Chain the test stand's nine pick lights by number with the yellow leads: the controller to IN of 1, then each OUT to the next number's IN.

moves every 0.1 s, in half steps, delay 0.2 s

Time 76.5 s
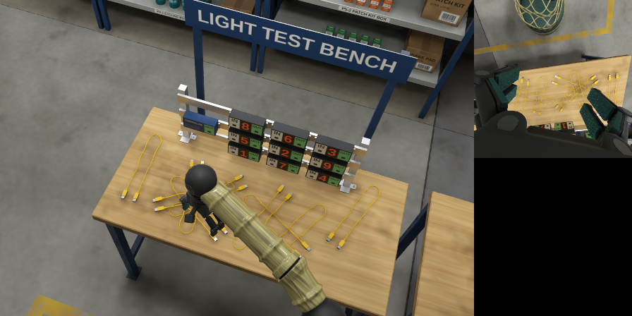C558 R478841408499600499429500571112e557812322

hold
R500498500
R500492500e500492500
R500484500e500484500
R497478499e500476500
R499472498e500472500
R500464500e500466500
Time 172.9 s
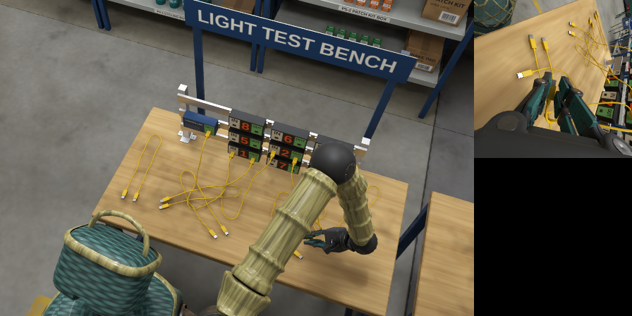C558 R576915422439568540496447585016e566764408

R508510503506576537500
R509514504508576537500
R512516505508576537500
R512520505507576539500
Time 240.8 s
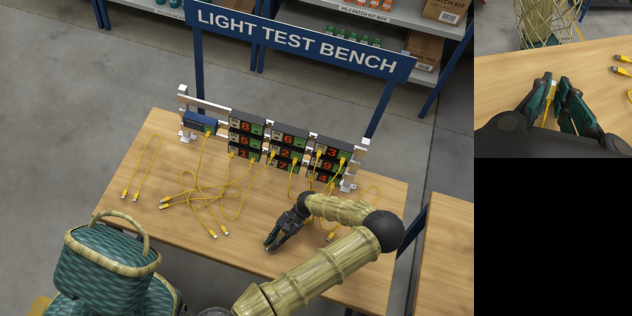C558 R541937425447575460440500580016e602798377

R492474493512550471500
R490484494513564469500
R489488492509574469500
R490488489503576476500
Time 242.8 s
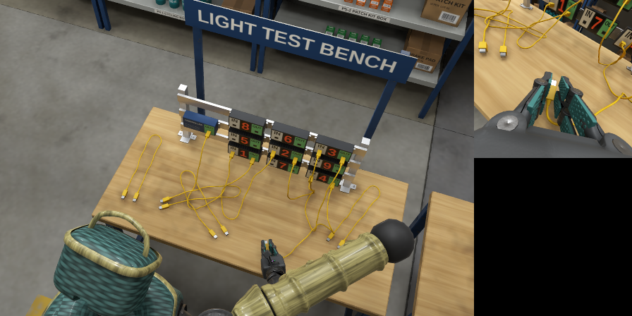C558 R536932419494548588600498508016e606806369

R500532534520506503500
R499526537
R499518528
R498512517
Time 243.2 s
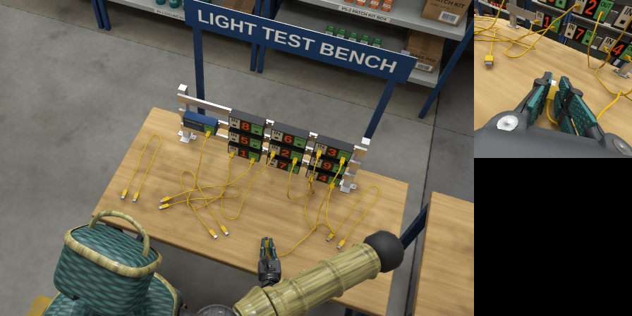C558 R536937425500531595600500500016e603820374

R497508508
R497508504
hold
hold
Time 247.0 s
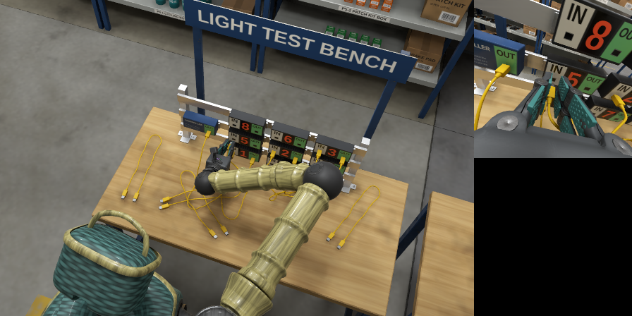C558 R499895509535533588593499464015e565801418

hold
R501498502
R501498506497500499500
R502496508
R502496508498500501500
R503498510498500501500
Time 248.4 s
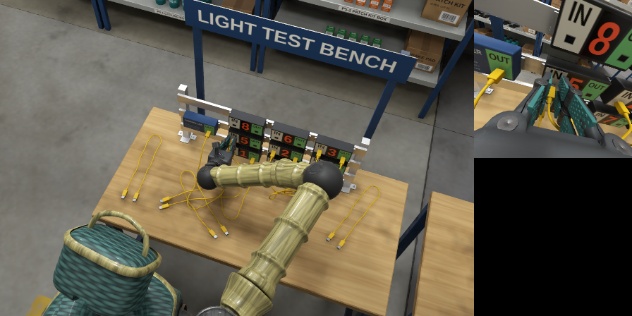C558 R500895513535535587593498464015e565800419

R506498515
R506500520
R507500523
R508500525
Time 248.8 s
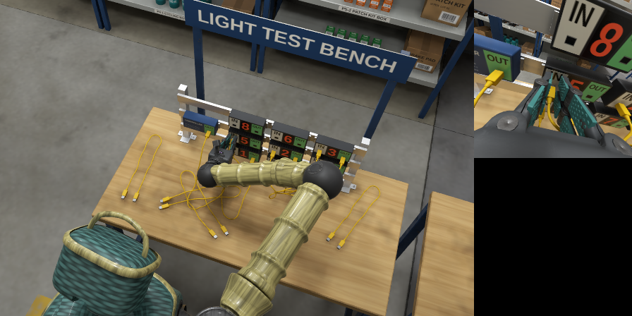C558 R501895514535536586593498464015e564800419

R507500523
hold
R507500519
R505498513
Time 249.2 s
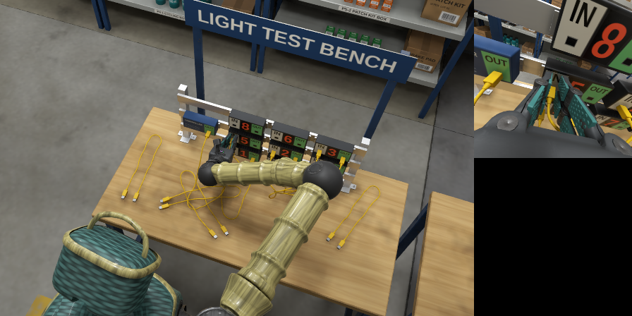C558 R501895516534537586593498464015e564800419

R503498510
R500498504
R502498499
R501498497
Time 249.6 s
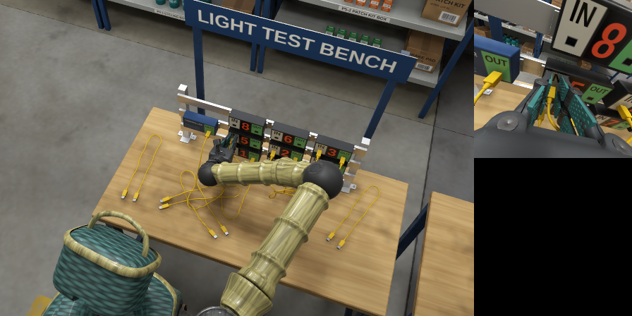C558 R501895516534536587593498464015e564800419

hold
hold
R499498498502502499521
hold
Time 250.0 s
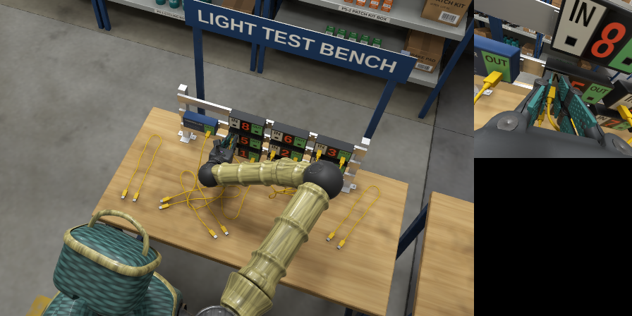C558 R501895515534535587593498464015e565800418

R498498496
hold
hold
R497500499
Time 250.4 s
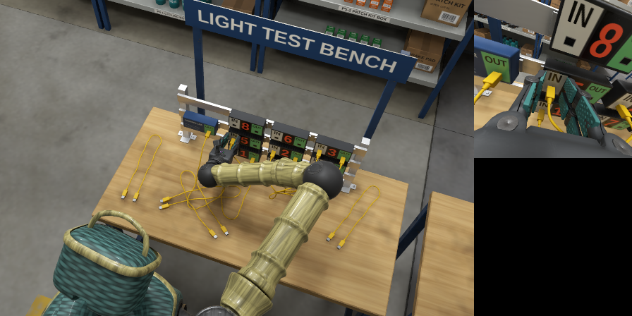C558 R501895515535534587593498463036e565801419

R494498492e498492501
R490494476e498488501
R482488457499498498500e506490495
R472484438497496499500e512490489
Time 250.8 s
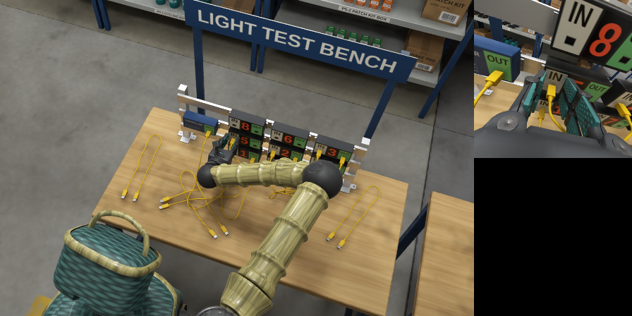C558 R500894513535534587593498463036e564799419

R462486434494484501500e520482483
R446488452488456502500e534462469
R432498463481434503500e544446459
R427508468478424500500
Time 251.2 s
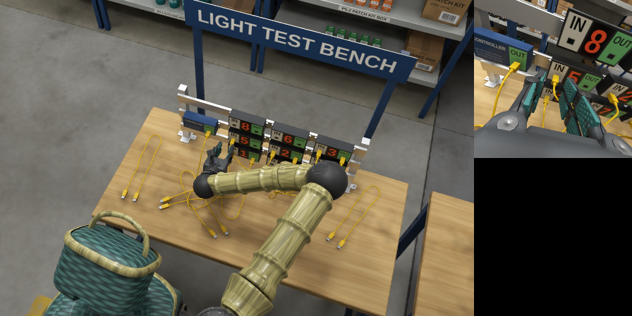C558 R492891500520539590598497479036e569794415

R424514471476420497500
R424524471477418494500
R427526472478420491500
R428534470478420489500
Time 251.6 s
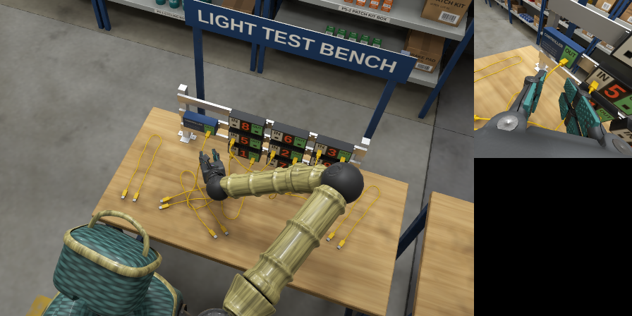C558 R475894494471554579593497536036e575785408

R428540470479418486500
R428548470482418482500
R431554470485420479500
R431560470488422477500
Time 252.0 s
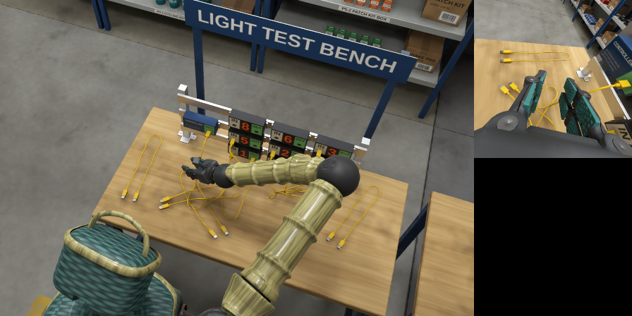C558 R460903487440568542556498583036e567781413

R433564471493424477500e407524564
R439566473495428478500
R445562477499436480500
R451556480501446484500
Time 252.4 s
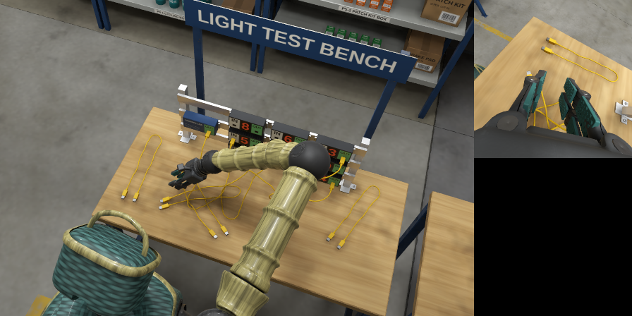C558 R446917481440580502501499600036e547785427

R460548483502456486500
R470536486501468488500
R480524492503478492500
R488516495502486495500
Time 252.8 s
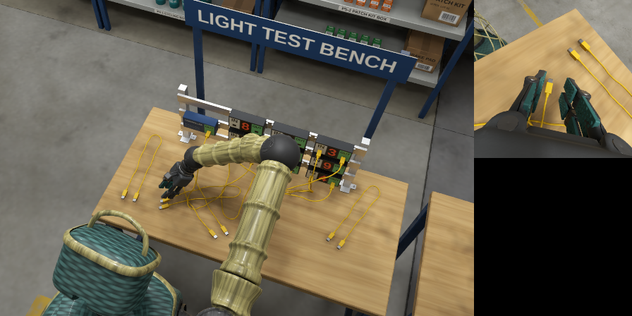C558 R437927477451585483467500594036e530790435

R493510495501490497500
R495506498
R497502499499498498500
hold
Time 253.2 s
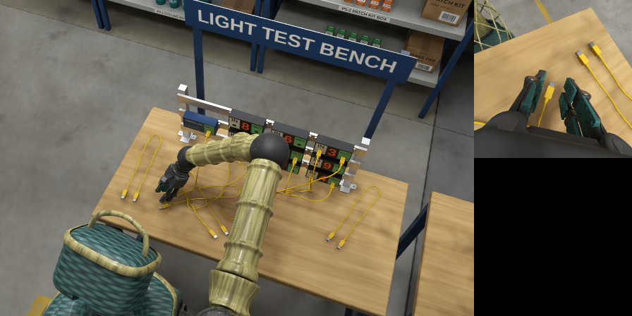C558 R435930476454587480459500591036e526791437

hold
R500500500
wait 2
R502510499500512500489
R504520498500520500500e514512497
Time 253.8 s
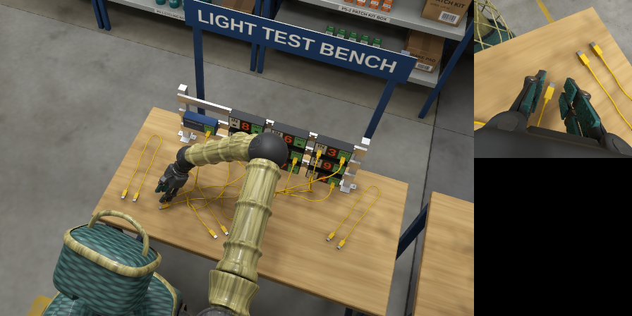C558 R435930476455587479459501591036e525791437

R504526498501516502500e511518499
R504524498e501516502
R500518500e496510502
R498510501e498506501
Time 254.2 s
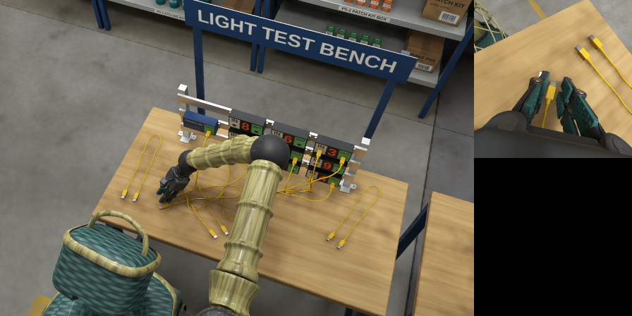C558 R436935476453587484469500595025e526794437

R499506498e498504501
Re498502501
hold
hold
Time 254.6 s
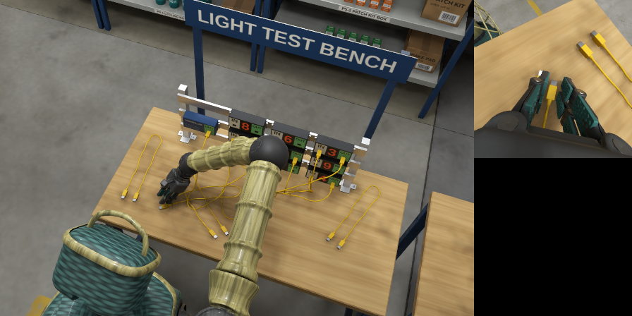C558 R436937476453587484469500595025e526795437

R498500501
hold
hold
hold
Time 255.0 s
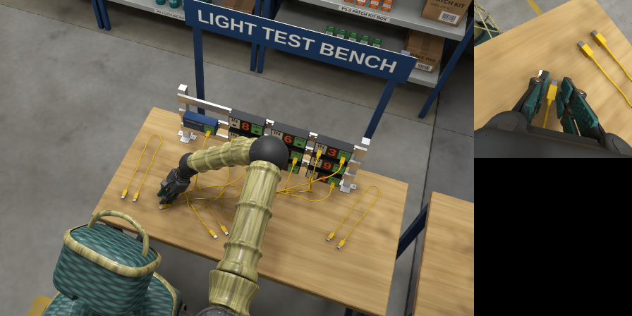C558 R436937476453587484469500595025e526795437

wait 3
R501500497
hold
R500500500
hold
hold
R500500500500500500490
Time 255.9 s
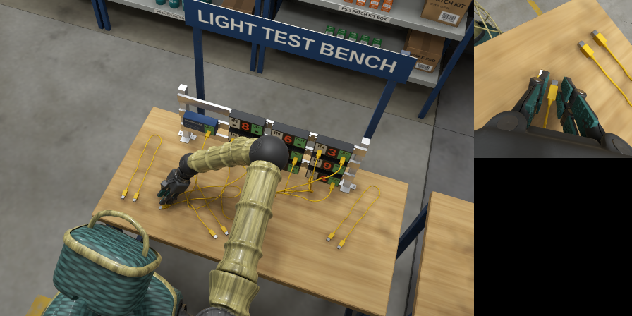C558 R436937476453587484469500595025e526795437

hold
hold
hold
R499498498500500500497
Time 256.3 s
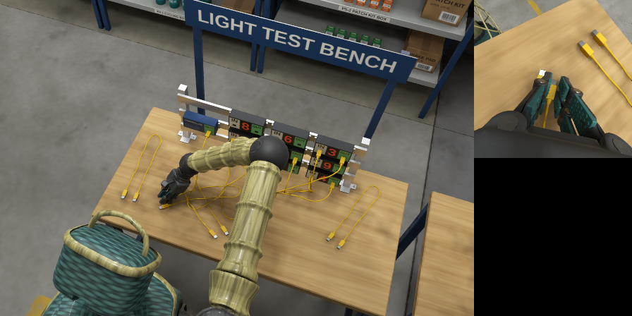C558 R436937476452587484469500595016e526796437

hold
R500500500500500500496
R500500500500500500509
hold
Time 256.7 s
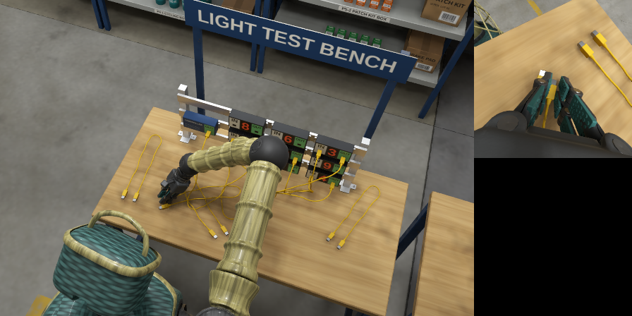C558 R436937475452587484469500595016e526795437

hold
hold
R503472496501506502500e519482493
R508448489499514507500e536462483
R522450473498530517500
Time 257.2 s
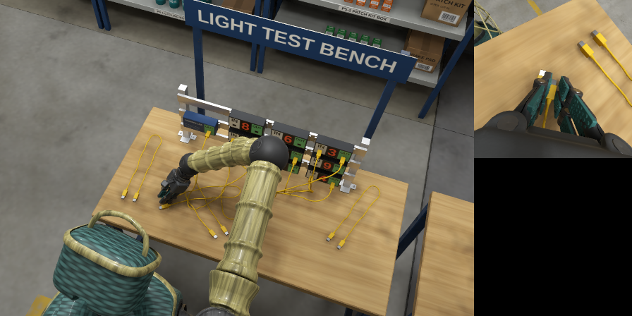C558 R436936475452586484469500595016e528794436

R533468458496544527500
R538480456499550532500
R539488457501550533500
R537492458503550532500
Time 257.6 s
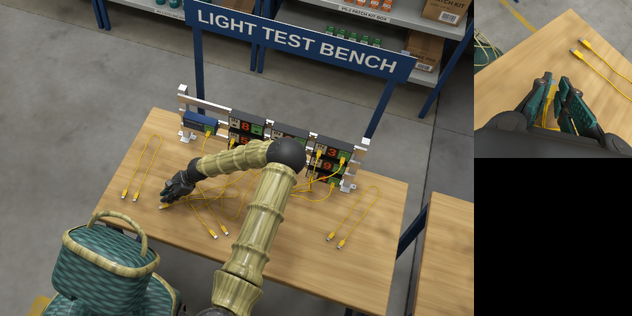C558 R441927469438579498495499600016e550793427

R533496460506550529500
R536504461509546527500
R537510463511544526500e604632388
R536512466511544526500e584624389
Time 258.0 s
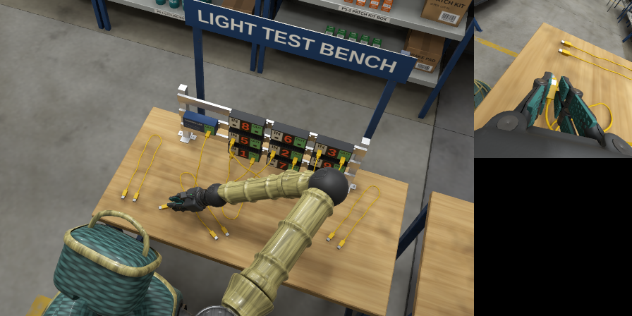C558 R448926460427564526532498595016e578814407

R533516467515544524500e563620395
R532520466515544521500e544608407
R527524470515540521500e522592430
R511532490517530520500e500588457
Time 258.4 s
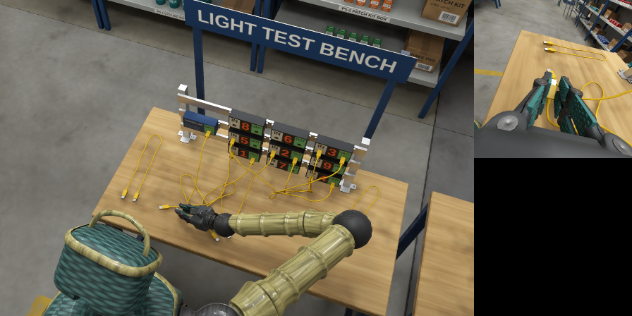C558 R456929452431548554561499579016e592838386

R495540507516520519500e484586477
R482536518510510511500e475562499
R478528523
R481520516
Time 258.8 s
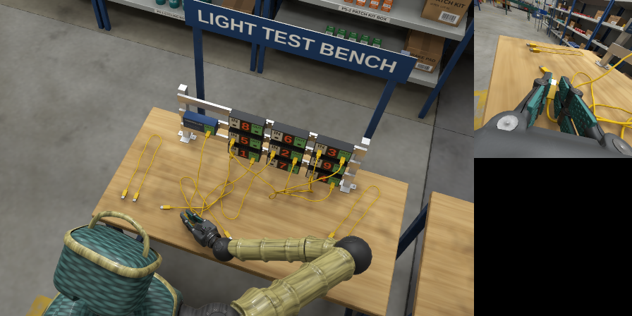C558 R458936451438532572576500565016e590854381

R489512510
R494506505
R496506502
hold
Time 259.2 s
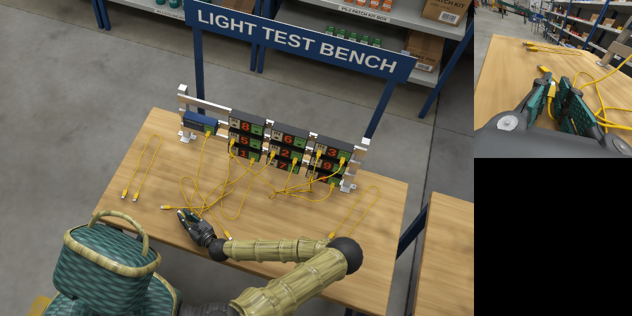C558 R455939454438531572576500565016e587856383

hold
R496506502
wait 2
R496506502500500500490
hold
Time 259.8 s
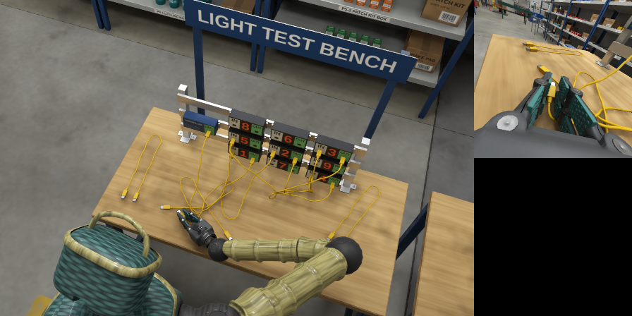C558 R455939454438531572576500565016e587856383

hold
R498506501499500498500
hold
R498504501
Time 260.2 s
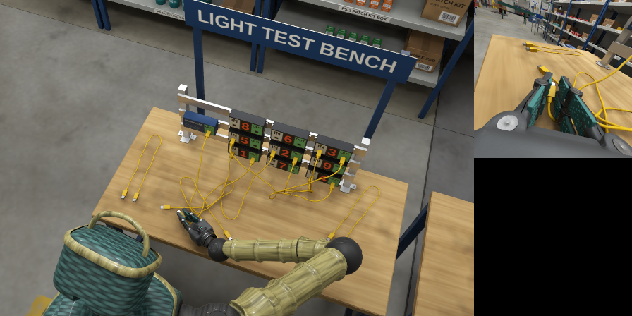C558 R454939455438531572576500565015e587856383

R501496502
R504470503500502500500
R513442507500508500500
R535426516497520499500
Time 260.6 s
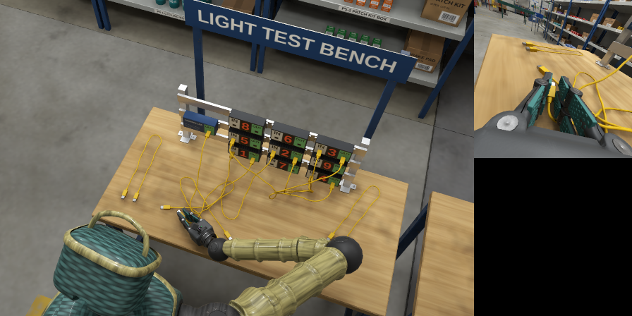C558 R455937455439531573577500564015e588854384

R559420528497532499500
R576416533497540499500
R585416537497544499500
R588420540497548499500
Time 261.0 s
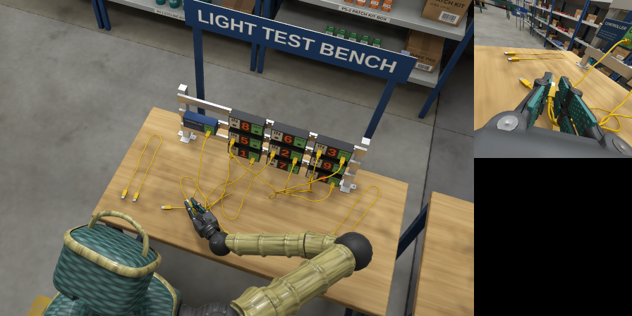C558 R467920460456533583589501546015e594843382

R594426542496552497500
R599434543496554500500
R603442546496556500500
R608454548496558500500
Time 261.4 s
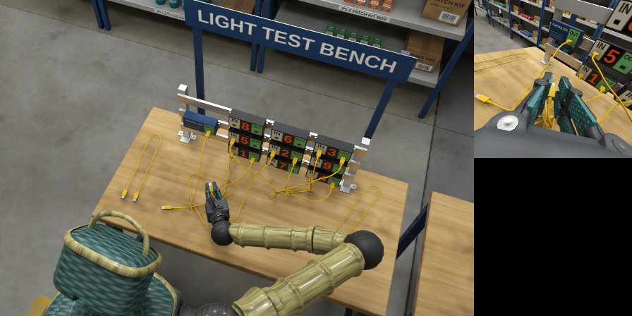C558 R487903469489536593599501511015e598834379

R606464553496556500500
R593476562496548500500
R572484571498534501500
R552492574500518500500
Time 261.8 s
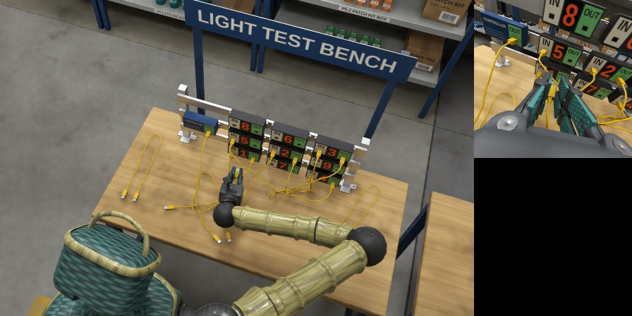C558 R510896481525540588596501472015e597830382

R534496570e487498518
R520498557500502500500e489500514
R512498541e492500511
R508498528
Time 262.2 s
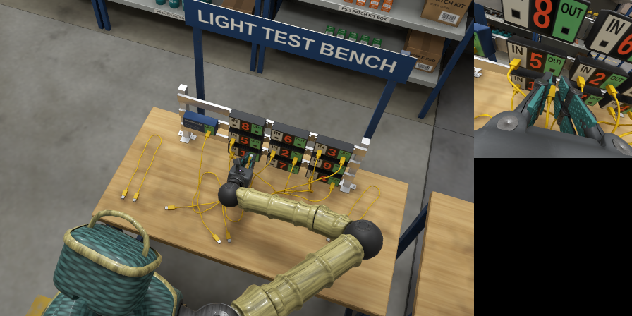C558 R519895496533540586593500464015e595828386

R505500518
R503500510
hold
R498498501
